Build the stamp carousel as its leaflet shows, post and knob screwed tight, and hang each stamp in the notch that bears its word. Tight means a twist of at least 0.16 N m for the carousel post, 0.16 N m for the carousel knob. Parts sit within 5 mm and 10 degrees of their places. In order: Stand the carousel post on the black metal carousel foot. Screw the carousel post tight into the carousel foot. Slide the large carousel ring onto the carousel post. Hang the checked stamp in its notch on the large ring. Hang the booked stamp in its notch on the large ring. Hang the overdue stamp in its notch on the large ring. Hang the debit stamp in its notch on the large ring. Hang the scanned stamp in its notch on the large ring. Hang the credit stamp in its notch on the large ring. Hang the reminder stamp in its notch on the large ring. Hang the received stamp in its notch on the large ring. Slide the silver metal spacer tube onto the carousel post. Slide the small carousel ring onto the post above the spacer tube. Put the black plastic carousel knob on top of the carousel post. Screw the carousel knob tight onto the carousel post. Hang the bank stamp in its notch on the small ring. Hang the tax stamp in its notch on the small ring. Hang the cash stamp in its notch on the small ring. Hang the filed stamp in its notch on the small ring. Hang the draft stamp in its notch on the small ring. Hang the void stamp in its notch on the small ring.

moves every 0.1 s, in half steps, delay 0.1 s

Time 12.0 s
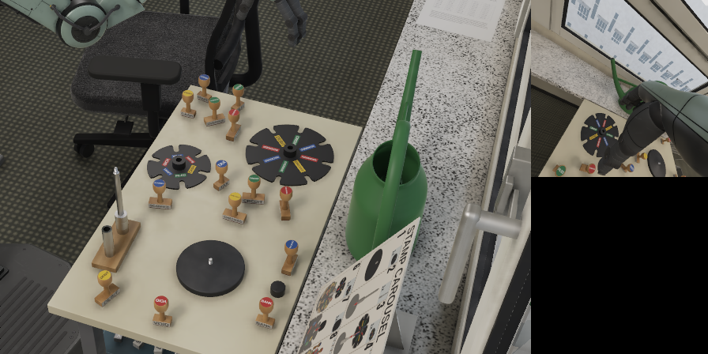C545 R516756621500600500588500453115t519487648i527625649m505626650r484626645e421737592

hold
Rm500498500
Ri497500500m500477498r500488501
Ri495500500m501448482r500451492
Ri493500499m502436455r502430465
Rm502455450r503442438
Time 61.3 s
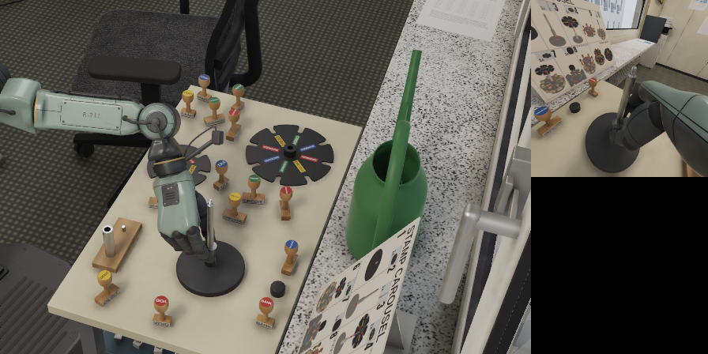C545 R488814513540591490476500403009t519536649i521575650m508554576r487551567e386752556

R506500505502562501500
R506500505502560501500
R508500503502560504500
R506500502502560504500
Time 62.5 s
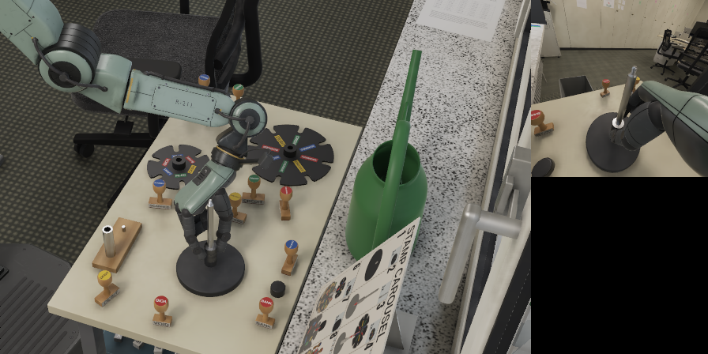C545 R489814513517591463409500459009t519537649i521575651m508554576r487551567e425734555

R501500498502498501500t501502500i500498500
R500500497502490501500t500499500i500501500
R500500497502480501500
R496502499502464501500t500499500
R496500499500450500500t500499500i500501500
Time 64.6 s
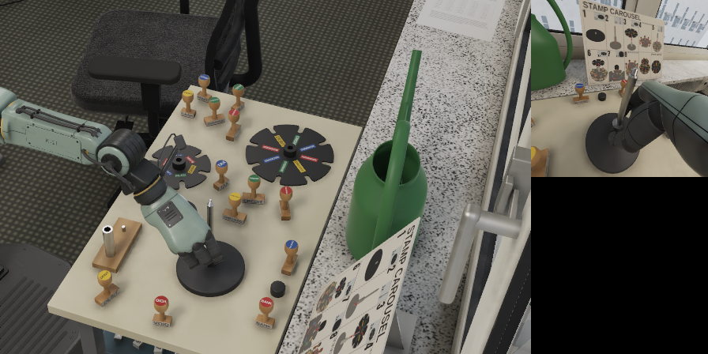C545 R489814512533591523558500419015t519532649i520581650m508552589r487548579e371754554

R502500497501462498500
R502500497500460500500
R502500497500458500500
R502500497502454501500
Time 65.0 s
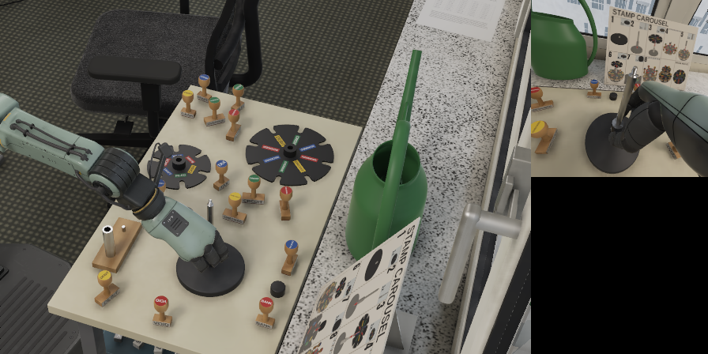C545 R489814512525591532580500440015t519532649i520581650m508552589r487548579e375754550

R504500498502450501500
R504500498500446500500
R504500498500444500500
R505500497500442500500
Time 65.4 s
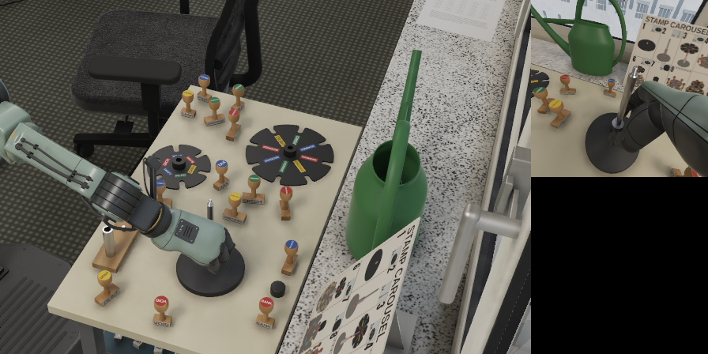C545 R489814512510591539597500475015t519532649i520581650m508552589r487548579e386751541

R507500498500438500500
R506500499502438501500
R504498501500442503500
R504498501500446503500
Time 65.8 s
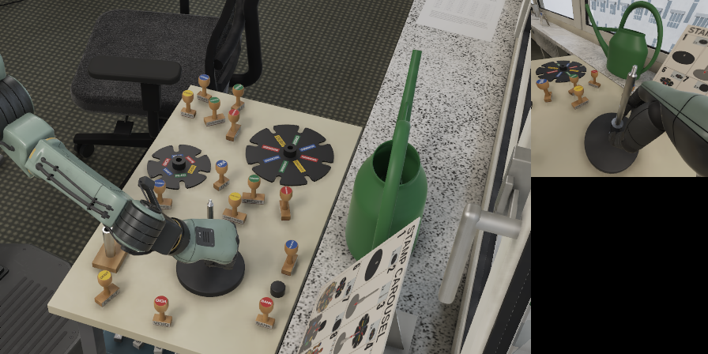C545 R490814512492591540598499521015t519532649i520581650m508552589r487548579e402743528

R503500502499454502500
R502500501499468502500
R502498501502482501500
R500498500
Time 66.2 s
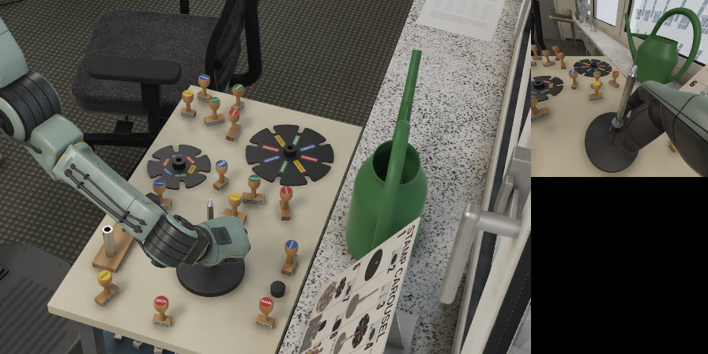C545 R490814512480591535587500550015t519532649i520581650m508552589r487548579e413734520

hold
hold
hold
Rt500504500i500496500
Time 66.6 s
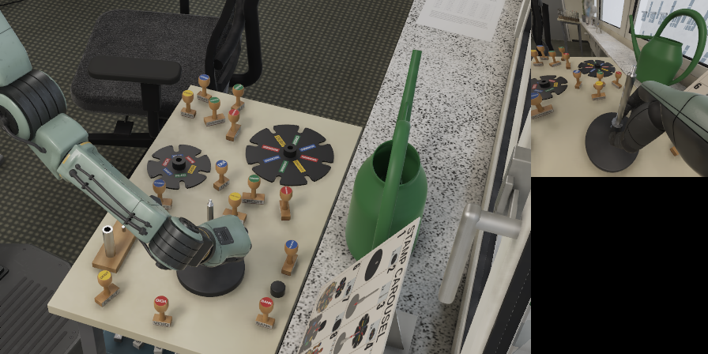C545 R490814512479591536586499551015t519532649i520581650m508552589r487548579e413734520

R500500500497500500500t500505500i500495500
Rt500505500i500495500
Rt500504500
R502500501t501502499
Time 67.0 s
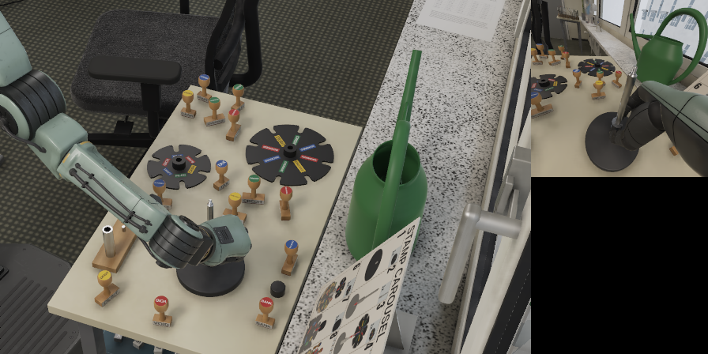C545 R490814512479592535586500551009t519536649i520577651m508552589r487548579e413734520

R502500501500502500500t501505498i501493498m500500498r500500498
R499500502500510500500t501509497i501490497m500500496r500500496
R497500500500522500500t501509498i501492498
R496500499500536500500i501492498m500500496r500500496
R496500499500548500500t502509498m500500496r500500497
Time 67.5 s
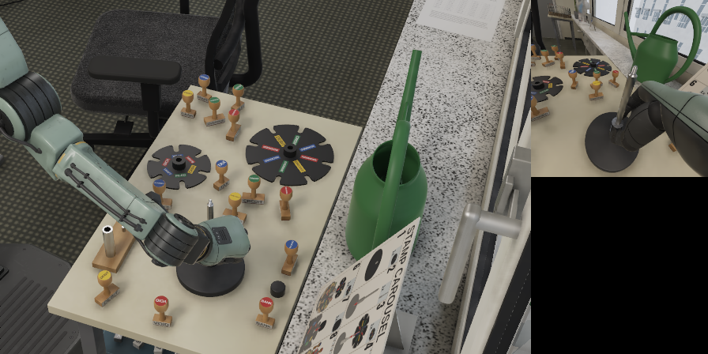C545 R490814512483591537592501540008t518536648i521575650m508552586r487548575e406740525

R496500499500556500500m500500496r500500497
R494500501500560500500m500500496r500501497
R494500501498562499500
R494500501498560499500m500500496r500501497
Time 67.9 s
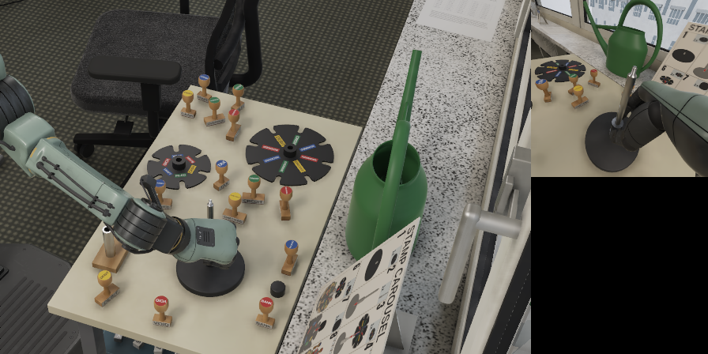C545 R489814512500591540600501497008t518536648i521575650m508553580r487549571e389749538

R496500502500558500500
R496500502500558500500m500501497r500501498
R495500503498554499500
R498500503498550499500t503509498r500502499
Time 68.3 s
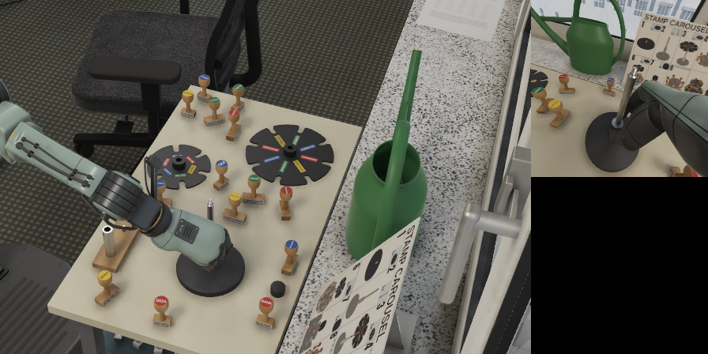C545 R489814512518591536589501454009t518536648i521575650m508553577r487550569e377753549

R498500503498546499500
R498500503498542499500
R500500503500538500500
R500500503500538500500
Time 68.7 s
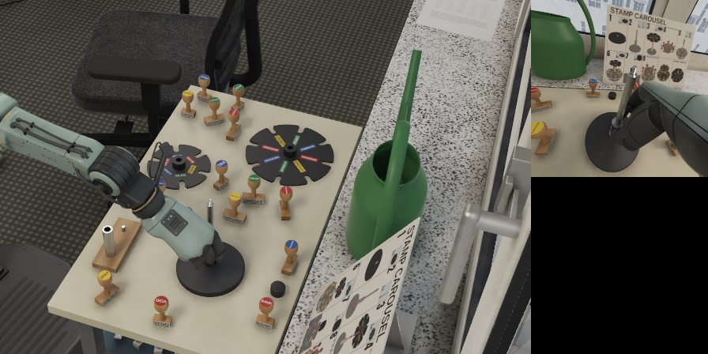C545 R489814512530591528568500426009t519537648i521575650m508554576r487552568e371754554

R500500503500538500500
R500500503499538502500
R501500506499540502500
R501500506499542502500
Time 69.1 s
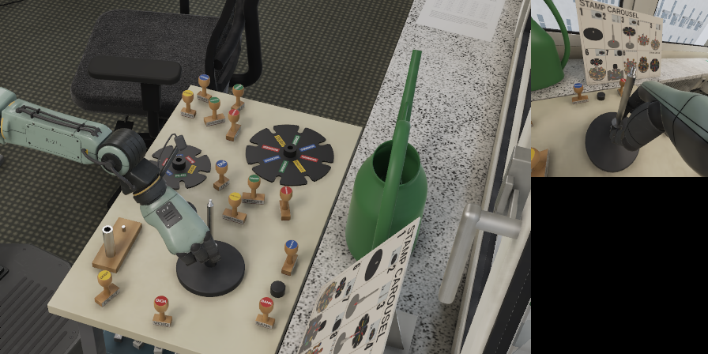C545 R488814512536591518543501410009t518537648i521575650m508554576r487552568e370754555

R502500504499544502500
R502500504500548500500
R502500504500554500500
R503500505499558502500
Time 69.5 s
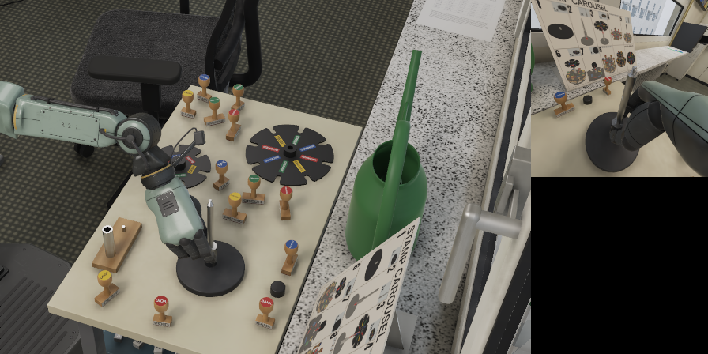C545 R488814513541591504508501400009t518537648i521576650m508554576r487552568e375754555

R503500505500560503500
R503500505500560503500
R506500505500560503500
R506500505500562503500
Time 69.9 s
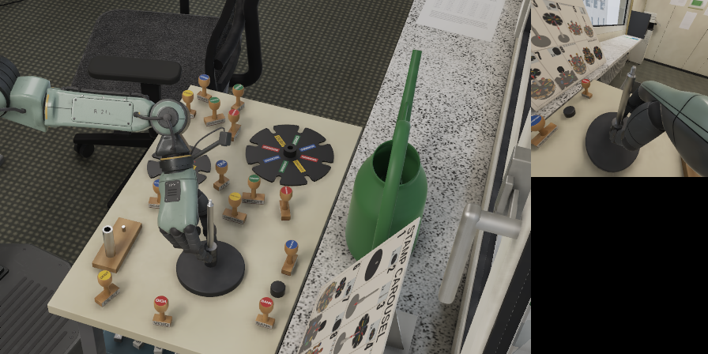C545 R488814513539591486463501407009t518537648i521576650m508554576r487552568e391751556

R505500504500562503500
R506500502500560503500
R506500502502556504500t504508498
R506500502502554504500
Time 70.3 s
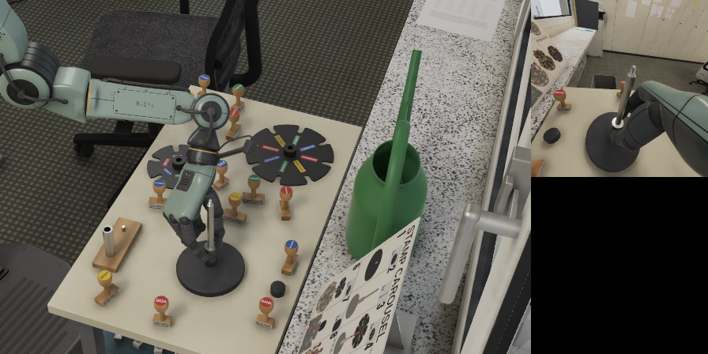C545 R489814513528591470425501434009t518537648i521576650m508554576r487552568e412743556

R506498499500544503500
R506498499502530501500
R503498500502518501500
hold
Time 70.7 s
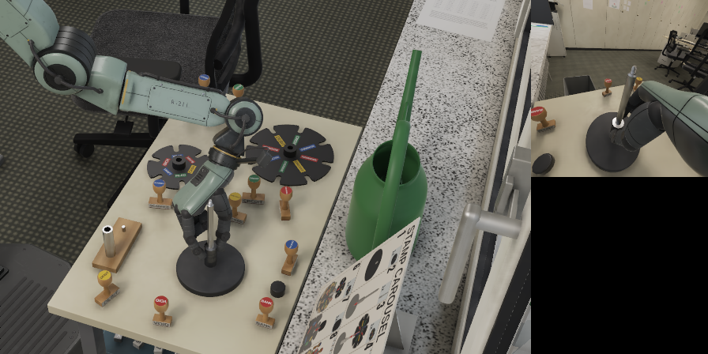C545 R489814513518591463409501458009t519537648i521576650m508554576r487552568e425734555

hold
Ri501492498
R501498498502498501500t501503499i500497499
R500498497502490501500t500499500i500501500
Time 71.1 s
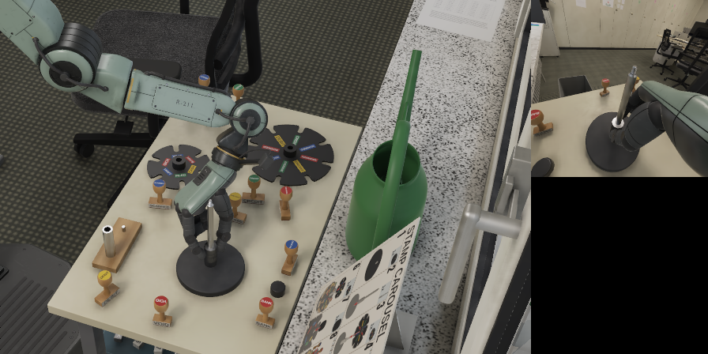C545 R489814514517591463409501459009t519537648i521576650m508554576r487552568e425734555

R500500497500478500500
R497500498500464500500t500499500
R496500499500450500500t500499500i500501500
R494502498497442500500t500498500i500502500
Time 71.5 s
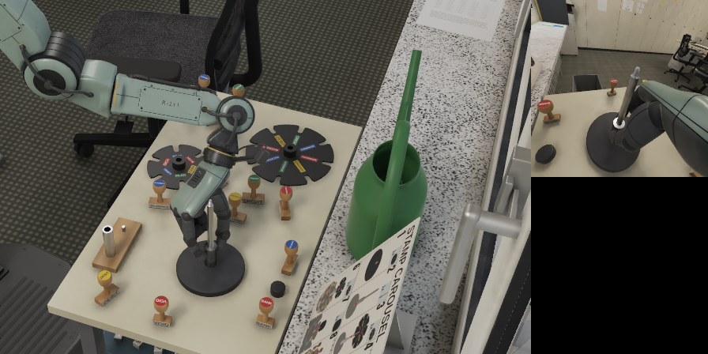C545 R489814513526592470423501436012t519535648i521578650m508554576r487552568e412742556

R495502496497440500500t500498500
R495500496498440499500
R495500496500438497500m500499504r500499503
R497502495500438497500m500499508r500499506
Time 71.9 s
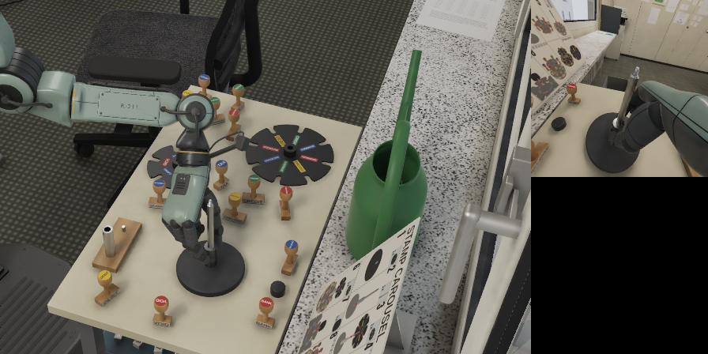C545 R489814513537592484460500408014t519533648i521580650m508553577r487551568e391751556

R497502495498438499500m500499508r500499506
R498500496498438499500t501499501m500500504r500499506
R501500496500440497500m500500503r500498505
R501502496501444498500m500500503r500498505
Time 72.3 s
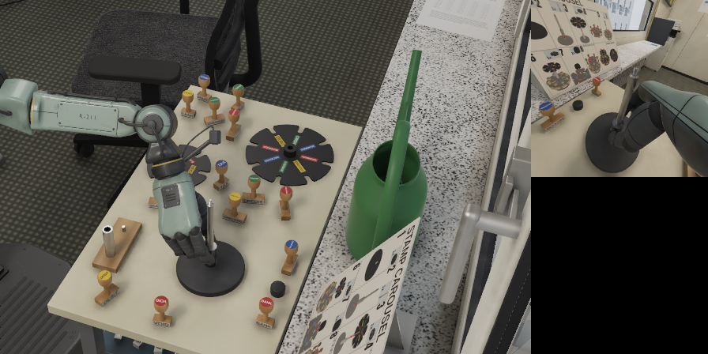C545 R489814513540592503506500400015t519532649i521580650m508552585r487549577e375754555

R501502496501448498500
R501500496500452497500m500500503
R501500496498458499500
R501500496498460499500m500500502
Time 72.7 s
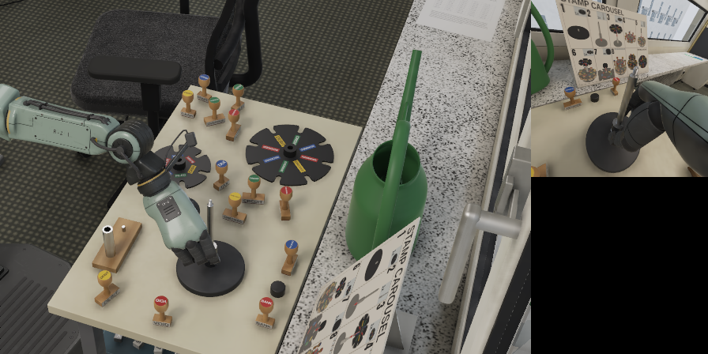C545 R489814512536592517542500409015t520532649i521580650m508552588r487548580e370754555

R501500496501462498500
R501500496501462498500
R502500497500462500500
R502500497500462500500
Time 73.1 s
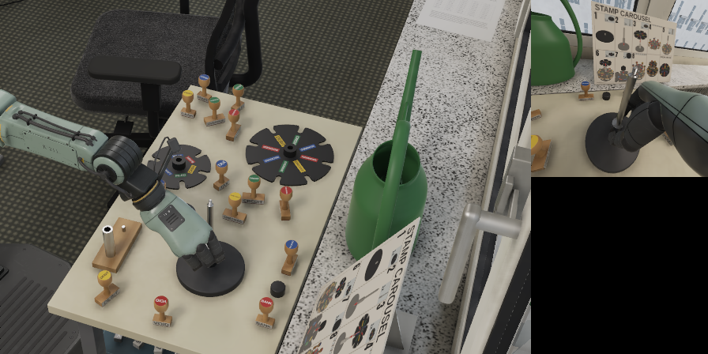C545 R489814512530591527567500426015t520532649i521580650m508552589r487548580e371754553

R502500497500460500500
R501502498500458500500
R504500498500454500500
R504500498502448501500
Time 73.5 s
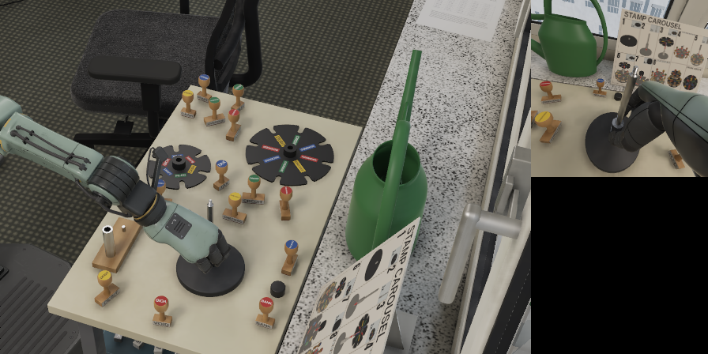C545 R489814512520592535587500451015t520532649i521580650m508552589r487548580e377753549

R505498497502446501500
R505498497500444500500
R504500498500440500500
R506500499502438501500
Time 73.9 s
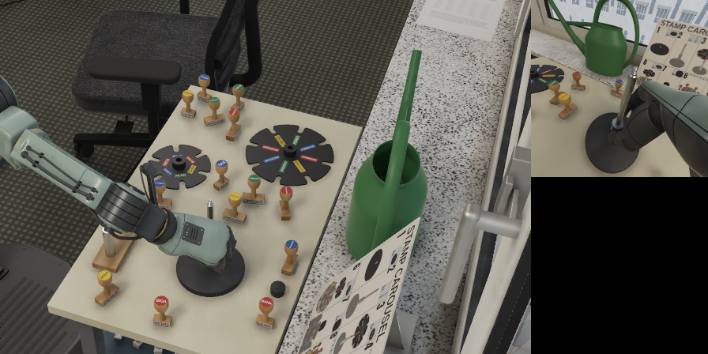C545 R489814512503592540600499493015t520532649i521580650m508552589r487548580e389749537

R506500499502440501500
R506500499500442500500
R504500501499444502500
R503498502500454503500
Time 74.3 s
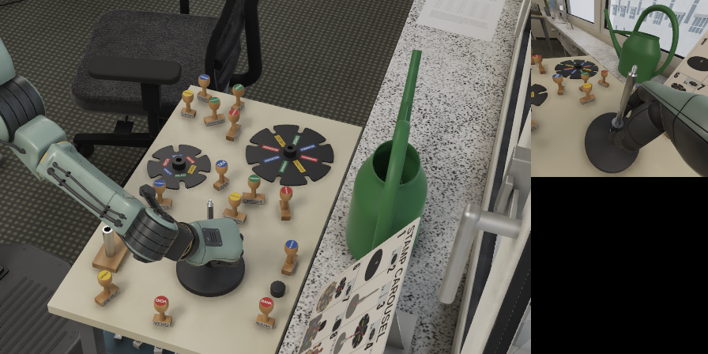C545 R490814512486591538593499537015t520532649i521580650m508552589r487548580e406739524

R503498502500468503500
R502500501499482502500
hold
hold
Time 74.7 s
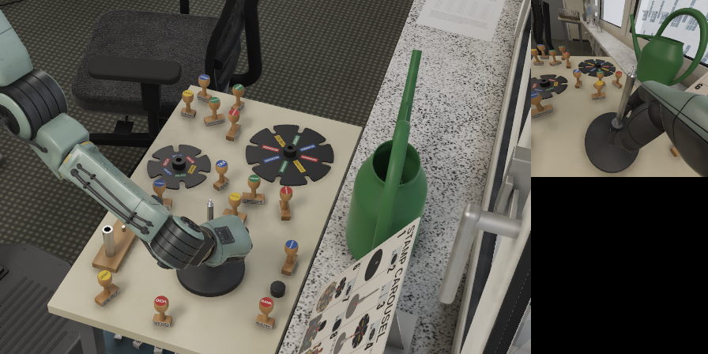C545 R490814512479591535586500552015t520532649i521580650m508552589r487548580e414733520

Rt500504500i500497500
Rt500507500i500494500
Ri500494500
R497500500t500503499i500498499
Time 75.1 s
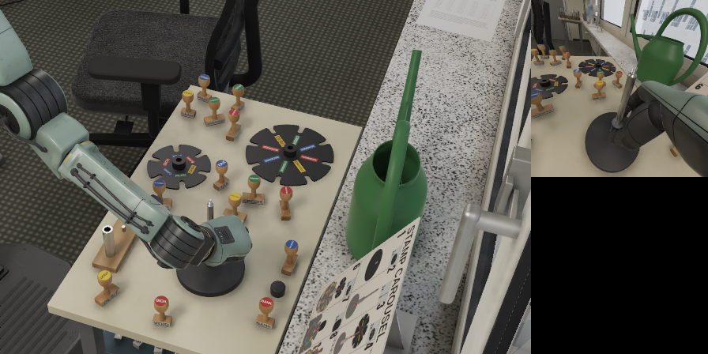C545 R490814512479591535586500552009t520536650i521576651m508552589r487548580e414733520

Rt500506498i501495498m500500498r500500498
R499500502500502500500t501509497i502491497m500499496r500500496
R500500500500510500500
R498498499500520500500t501509498i501490498m500500496r500500496
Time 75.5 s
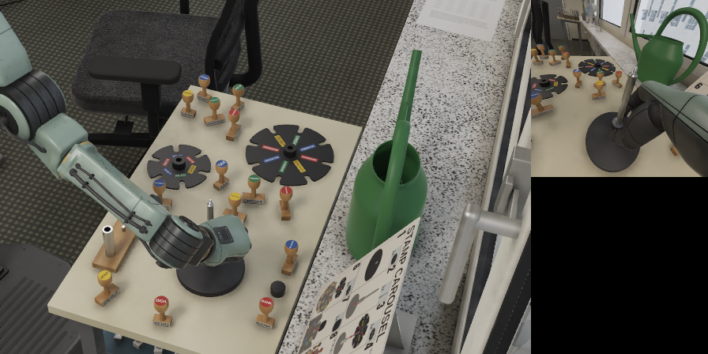C545 R490814512480591535587500549008t519537649i521576650m508551586r487548576e412735521

R496498499500536500500i501491498m500500496r500500497
R496500499501548498500m500500496r500500497
R494500498500554497500m500500496r500501497
R493500499498558499500
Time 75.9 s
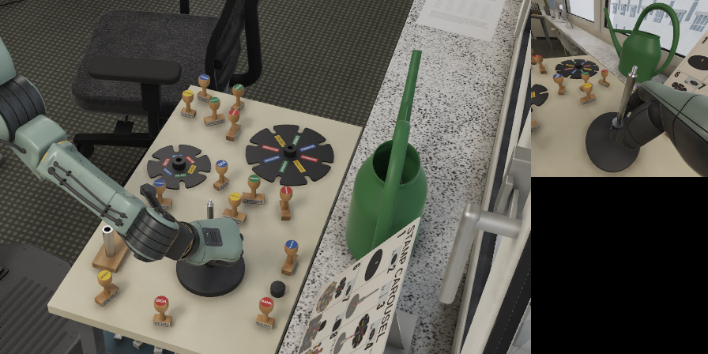C545 R489814512493591540599500517007t519537649i521576650m508552581r487549572e398745531

R494500501500560500500m500500496r500501497
R494500501500560500500
R494500501500560500500t503509498m500501498r500501497
R496500502500558500500
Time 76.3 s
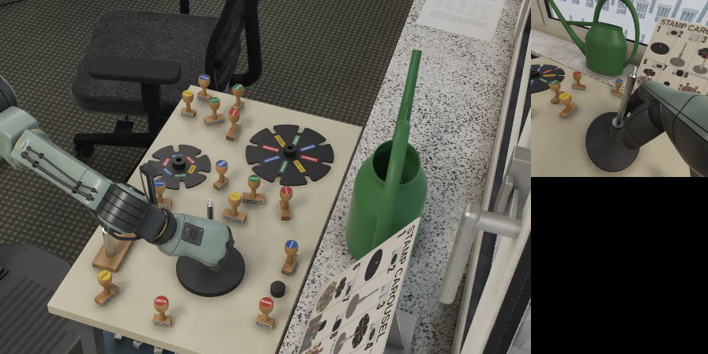C545 R489814512512591539595500470008t519537649i521576650m509552577r487550569e382752544

R495500503498554499500m500502499r500502498
R496500502498550499500
R498500503500546500500
R498500503500542500500
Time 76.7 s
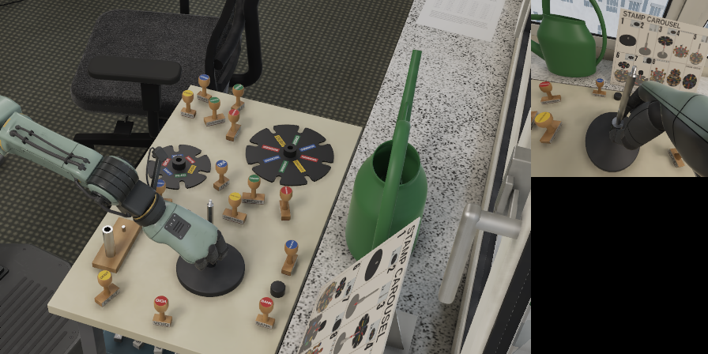C545 R489814512526591532577500436009t519537649i521576650m509554576r487552567e373754552

R498500503500540500500
R498498503500538500500
R498498503500538500500
R498500503500538500500
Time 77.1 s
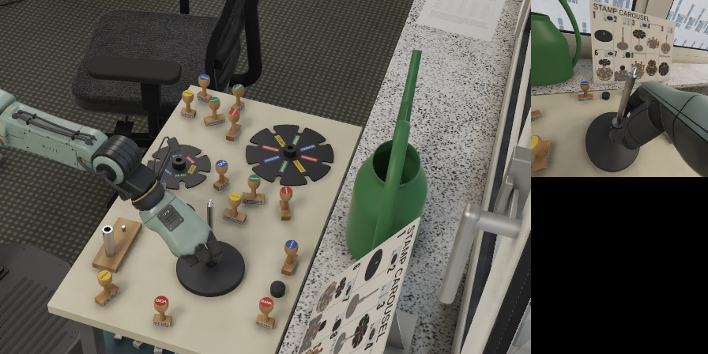C545 R488814512534591522554500416009t519537649i521576650m509554576r487552567e369754555

R499500504500538500500
R499500504499542502500
R499500504499546502500
R499500504500548500500
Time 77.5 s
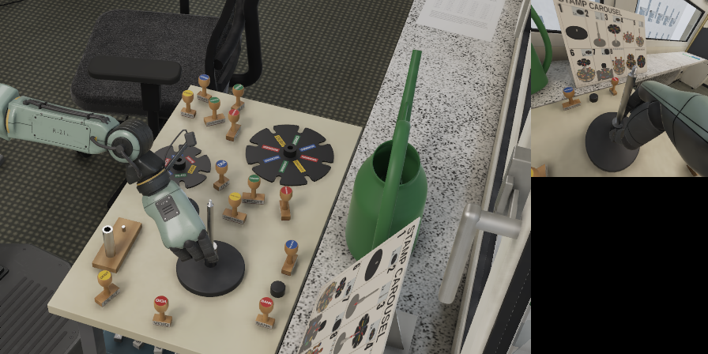C545 R488814513539591509524500403009t520537649i521576650m509554576r487552567e371754555

R499500504500552500500
R499500504502558501500
R502500504502560501500
R502500504500560503500
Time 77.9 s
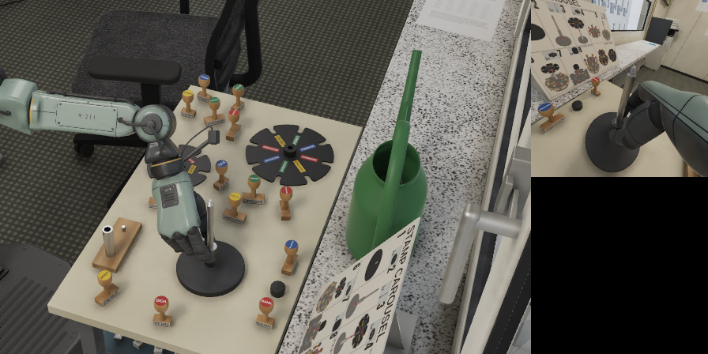C545 R488814513541591492482500402009t520537649i521576650m509554576r487552567e382753556

R502498504500562503500
R503500505502562501500
R505500504502562501500
R503498502503560502500
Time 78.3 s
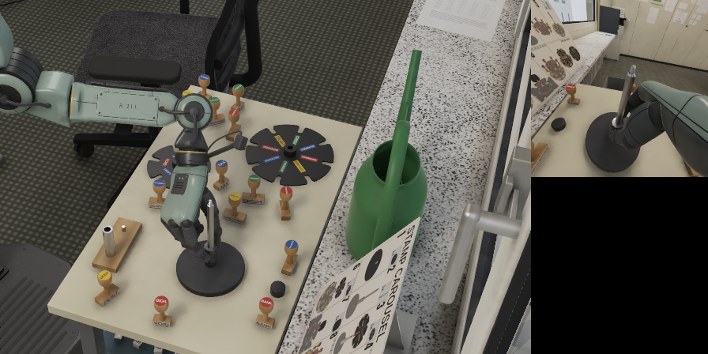C545 R489814513533591474439500421009t519537649i521576650m509554576r487552567e401748556

R503500502503558502500
R504500501503556502500
R504498501503546502500
R502498501502532501500
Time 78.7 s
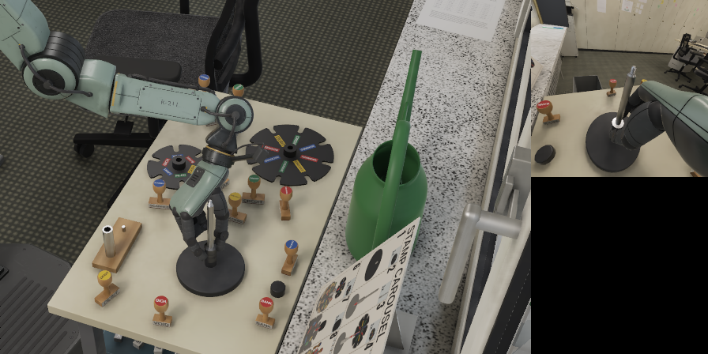C545 R489814513520591464413500452009t519537649i521576650m509554576r487552567e421737555

R500498500502518501500
R498498499503508502500
Rt504509498
hold
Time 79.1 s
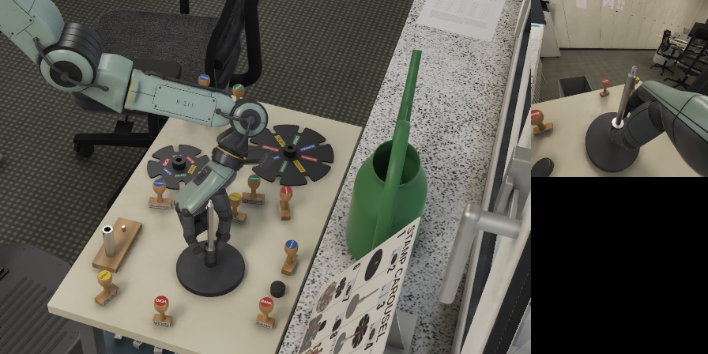C545 R489814514517591463409500459009t519537649i521576650m509554576r487552567e425734555

Ri501492498
Rt501504499i500496499
Rt499500500i500501500
R498500499500494500500
R498500499500486500500t500499500i500501500
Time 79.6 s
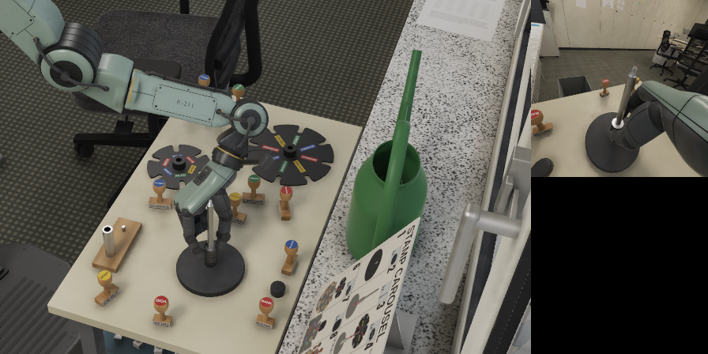C545 R489814513517591463409500459011t519535649i521577650m509554576r487552567e424734555

R498500499500472500500i500501500
R496502499500458500500t501499500i500502500
R494502498498450499500t501497500i500504500
R495500496498446499500t500497500i499503500
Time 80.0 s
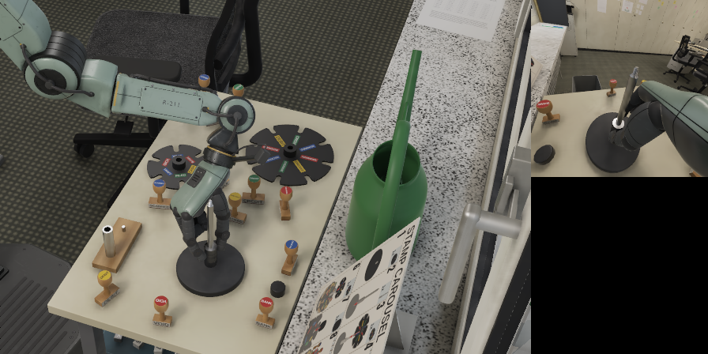C545 R489814513525592469422500437013t519534649i521578650m509554576r487552567e410743556

R497500498498442499500m500499503r500499502
R498500496500442497500m500499507r500497507
R497500495500444497500m500498509r500497509
R497500495498444499500i500499500m499500505r500498508
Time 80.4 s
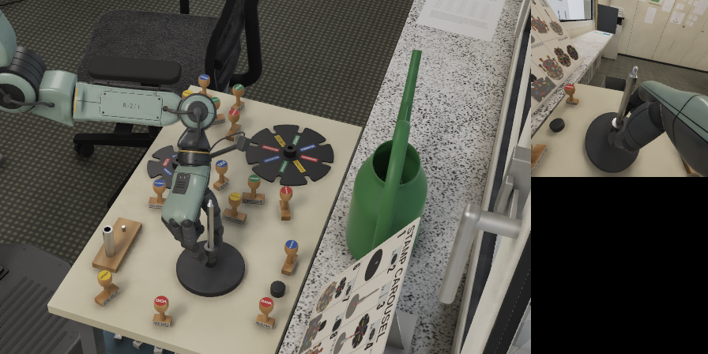C545 R489814513536591482456500410016t519531649i520581650m509552581r487549572e391751556

R498502496498444499500t500501500m499501504r500500505
R500500497501442498500m500500503r500500503
R501500496501444498500m500500503r500500502
R499500494500448497500m500500503
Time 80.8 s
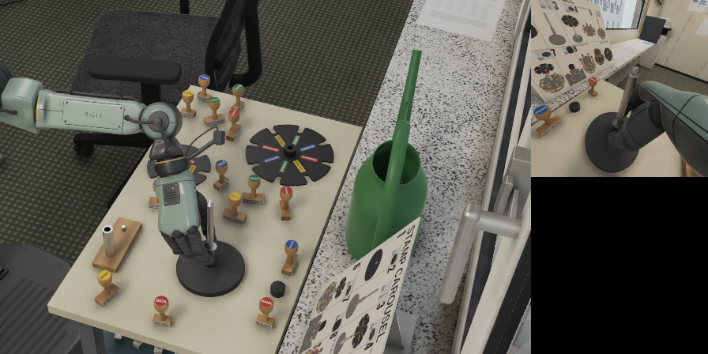C545 R488814513540592500499500400015t519532649i520580650m508552587r487548579e376754555

R499500494500452497500
R501500496501454498500
R502502497501458498500
R502500497500464497500
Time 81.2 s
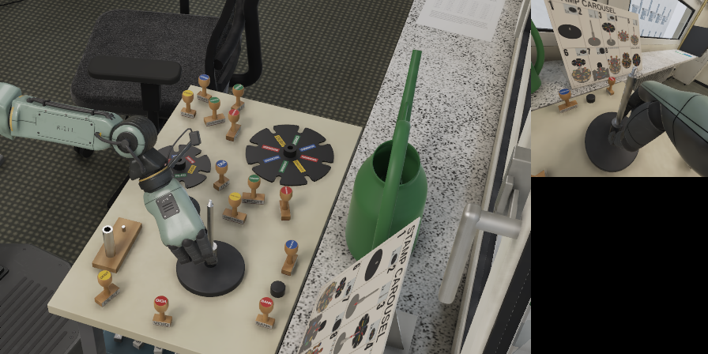C545 R488814512537592514535500406015t519532649i520580650m508552589r487548579e370754555

R501498498500472497500
R500498497501482498500
R501500498500492500500
R501500498500498500500
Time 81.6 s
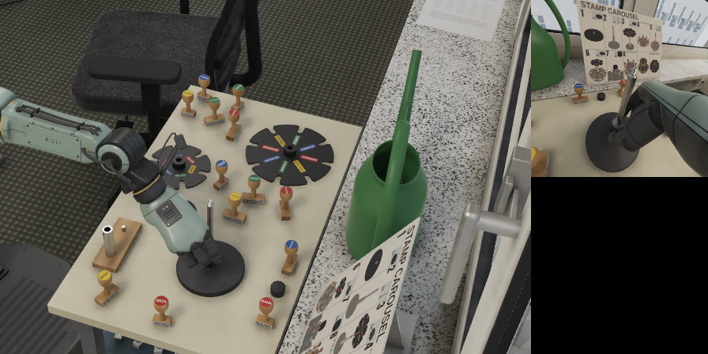C545 R488814512535591521552500414015t519532649i520580650m508552589r487548579e370754555

hold
hold
Rt500502500i500498500
R499502502t500506500i500495500
Rt500507500i501494500
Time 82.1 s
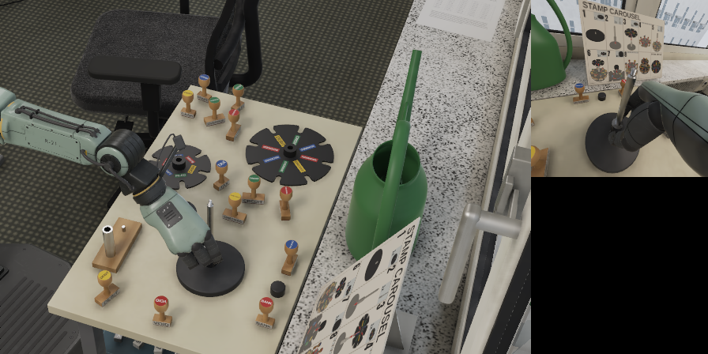C545 R489814512535591521552500415013t519533649i520579650m508552589r487548579e369754555

R500502500t500502499i500498499
Rt501505498i501495498m500500499r500500499
R500502500t501509497i501491497m500500496r500500496
hold
